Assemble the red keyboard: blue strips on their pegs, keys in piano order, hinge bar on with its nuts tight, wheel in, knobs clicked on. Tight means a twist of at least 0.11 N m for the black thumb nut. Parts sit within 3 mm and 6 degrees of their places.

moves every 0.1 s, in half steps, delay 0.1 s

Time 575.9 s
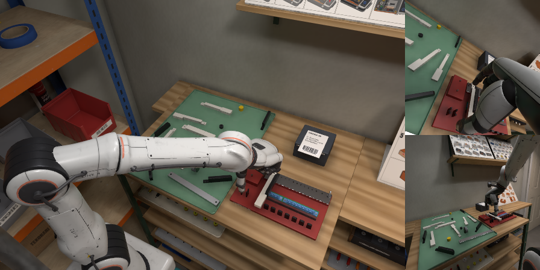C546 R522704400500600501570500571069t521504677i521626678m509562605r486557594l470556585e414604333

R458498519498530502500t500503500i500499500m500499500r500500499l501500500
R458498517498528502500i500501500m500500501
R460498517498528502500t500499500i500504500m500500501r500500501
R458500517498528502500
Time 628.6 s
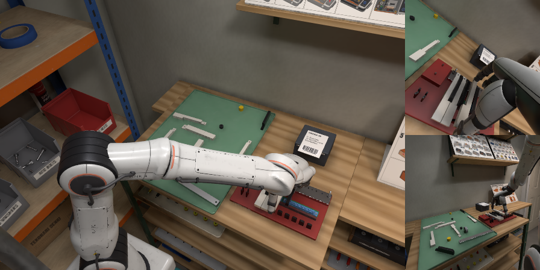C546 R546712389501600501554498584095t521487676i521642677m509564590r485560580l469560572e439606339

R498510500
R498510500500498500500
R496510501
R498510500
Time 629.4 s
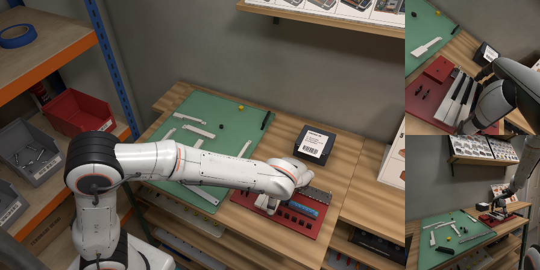C546 R546716389500600502554498584095t521487676i521642677m509564590r485560580l469560572e441607339

R498504498
R498506498
R498508500
R500508500
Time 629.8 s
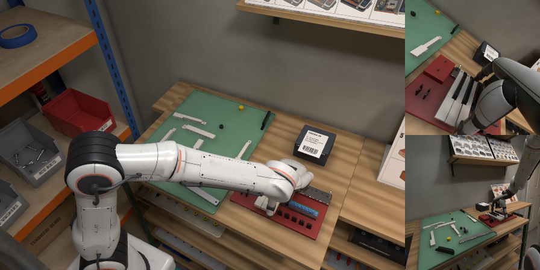C546 R546718389500600502554498584095t521487676i521642677m509564590r485560580l469560572e442607340

hold
hold
hold
Rt500506502i500494502
R498496500t500501500i500499500
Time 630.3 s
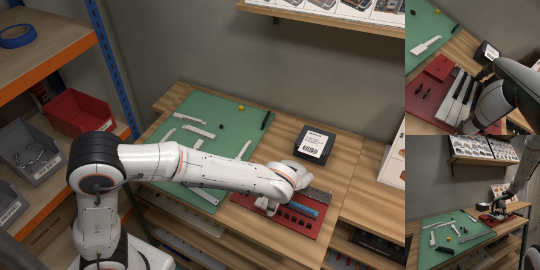C546 R546719389500600502554498584095t521487676i521642677m509564590r485560580l469560572e442607340

Rt500499500i500501500
R498496500t500499500i500502500
R498496498t500499500i500502500
R498492498t500497499i500502500
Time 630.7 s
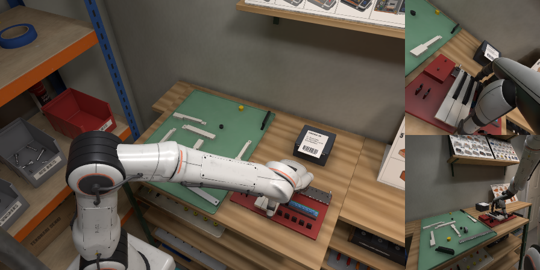C546 R546718389500600502554498584097t521486676i521644677m509564590r485560580l469560572e442607340

R498476498i500506498m500499505r500499502l501498503
R498460498t500499500i500504499m500498510r500499505l500498505
R498456498t500501500m500498511r501496507l501497508
R498462500m500500508r500498508
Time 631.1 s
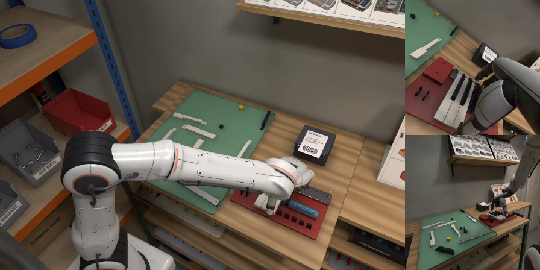C546 R546711389501600502554498584101t521483675i521650676m509562599r486558585l469557577e439606339

R500478500i501499501m500500506r500500506l500500504
Rr500501505l500500502
Rr500500503l501500502
R498498500m500500501r500500503l501500502
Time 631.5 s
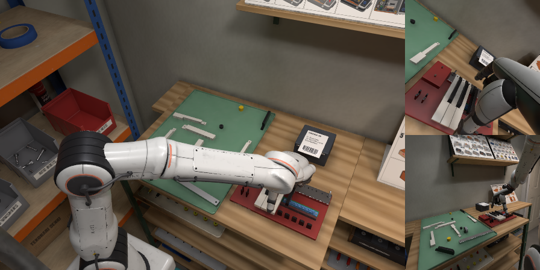C546 R546709389500600502554498584099t521484675i522647677m509562604r486558591l469557581e438606339

R498496502t500506502i500497501r500500502l501499503
R498484516t500512502i500492501
R498474534t500515501i500488501
R500476564498498500500i500490500
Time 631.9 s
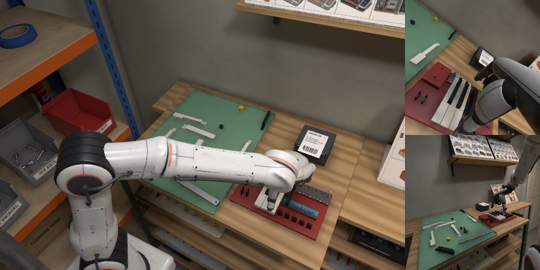C546 R546706392500600502554498584088t521492677i522640679m509562605r486557594l470555584e437606339

R499484591t500506500i500493498
R499492605498496500500i500493499
R499494607498496500500t499486498i499495500
R499498607498496500500t500501500i500495501
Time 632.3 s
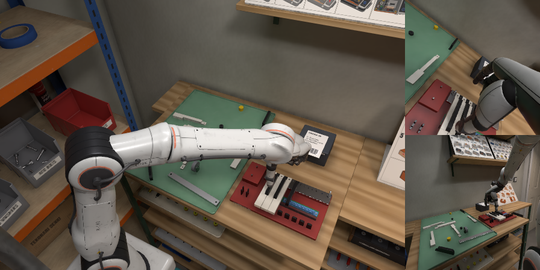C546 R546704411499600499552501585074t522500677i522629678m509562605r486557594l470555585e443607345

R500498609500496500500t500515501i500486501m500500497r500500497l500501498
R499498607500496500500t500507500i500499500m500500501r500499500l501500500
R499498605500496500500t500505499m500500501r500500501
R500498609l500500501
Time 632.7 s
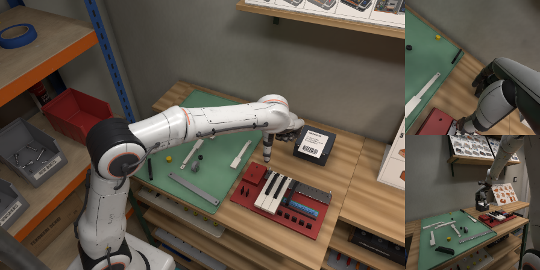C546 R546703435498600497550504587065t521505677i521621679m509562604r486557593l470556584e451612355

R499500607502496500500
R499500607500496500500t500507500i500492500m500500499r500500499l500500499
R501502607500496498500t500501500i500500499m500501500r499500500l501500500
R501506607500496498500i500501500m500501500
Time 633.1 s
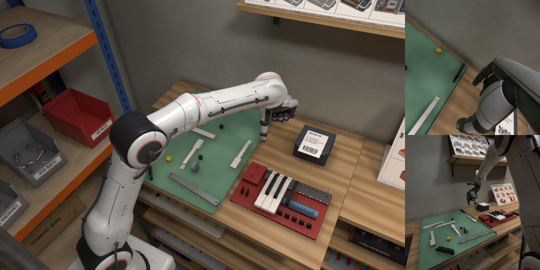C546 R547704459497600495547506588062t521509677i521622678m509562605r486557594l470556584e459620368

R501516601m500500501l500500501
R499534589502498500500
R499550569
R501552538r501500500
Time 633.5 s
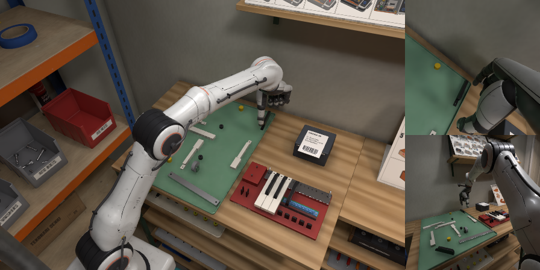C546 R547710480497600493545507589065t521507677i521625678m509562606r485557594l469556585e465632381

R501540510
R500518498
R499506496
hold
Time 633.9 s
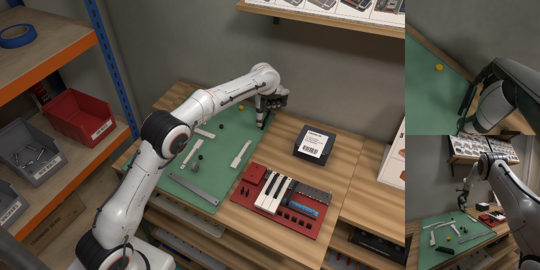C546 R547717483497600494545506589065t521507677i521625678m509562606r486557594l470556585e466633382

hold
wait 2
R499496496
hold
hold
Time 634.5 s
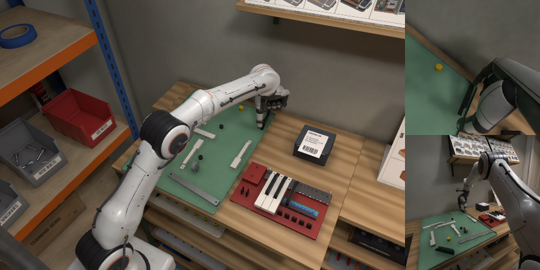C546 R547717483497600495545506589065t521507677i521625678m509562606r486557594l470556585e466633382

hold
R500500500
R502500504
R503500508
R503500510
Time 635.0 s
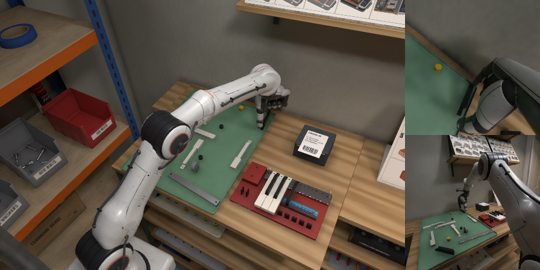C546 R548717484497600495545506589065t521507677i521625678m509562606r486557594l470556585e467634383

R503502508
R505500507
R505500507
R503502508
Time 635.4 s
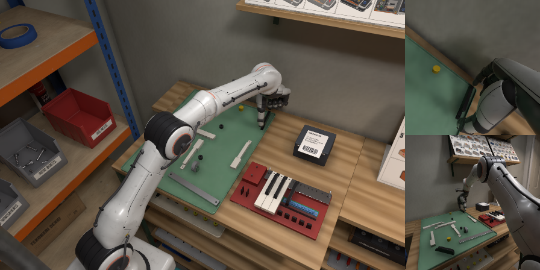C546 R549718486497600494545506589065t521507677i521625678m509562606r486557594l470556585e468637384

R503500508
R503502506
R500506502
R498506496
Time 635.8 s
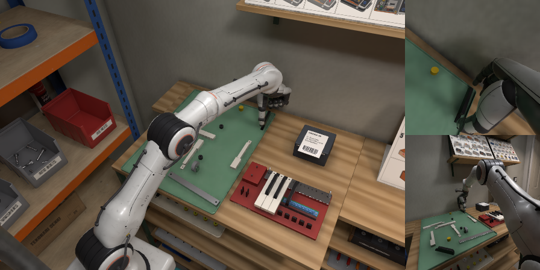C546 R550719488497600494545506589065t521507677i521625678m509562606r486557594l470556585e469639386

R495500493
R495496489
R495496489
R495498489500498500500
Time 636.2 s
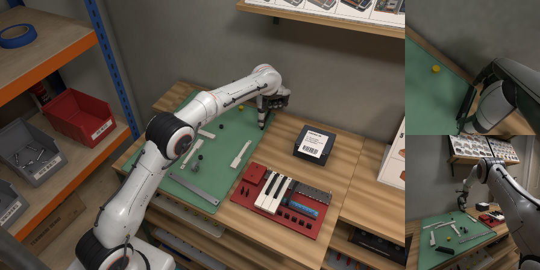C546 R549720486497600495545506589065t521507677i521625678m509562606r486557594l470556585e468637384

R495498489
R495498489
R495498489
R495500489
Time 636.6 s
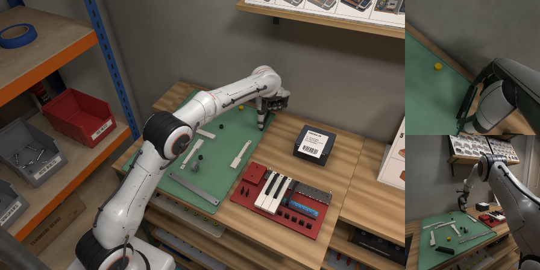C546 R548720484498600495544506589065t521507677i521625678m509562606r486557594l470556585e467635383

R495502491
R497504494
R498508498
R498510500
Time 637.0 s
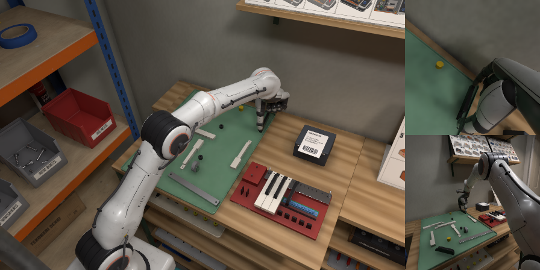C546 R547721483498600495544506589065t521507677i521625678m509562606r486557594l470556585e467634382

R498510498
R500506498
hold
hold
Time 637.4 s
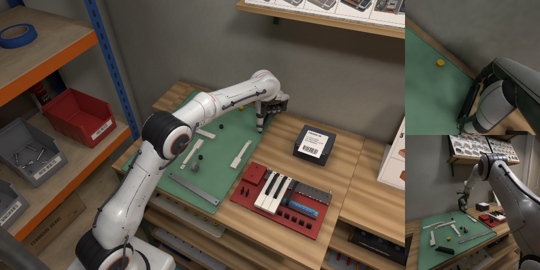C546 R547723483497600495544506589065t521507677i521625678m509562606r486557594l470556585e467634383

Rt500501500
Rt500507500i500495500
Rt500512500i500489500
Rt500511500i500489500
Rt500502500i500499500m500500499l501500499
Rt500505500i500496500m500500497r499500497l501500497
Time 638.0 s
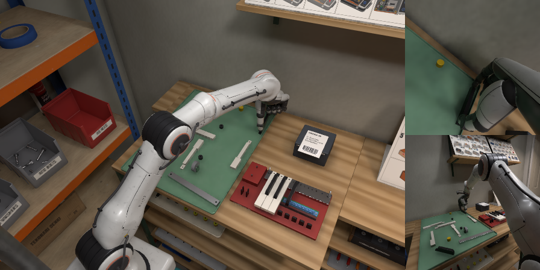C546 R547723483497600495544506589054t521515677i521619678m509562606r486557594l470556585e467634382

Rt500509500i501492500m500499495r500500496l501500496
Rr500500496
Rt500510499i501490499m500500495r500500496l501501496
Rm500500495r500500496
